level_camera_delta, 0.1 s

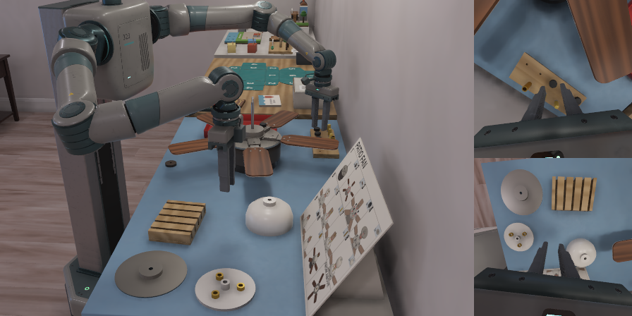R -31 573 1058, 0 100 0, 31 0 95, 28. L 315 689 1736, 0 100 0, -64 0 77, 38. Base. Camera 771, -1 43 90, 100 1 0

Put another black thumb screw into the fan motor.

R500500500500500500500 L500533500500500499500 B500500500
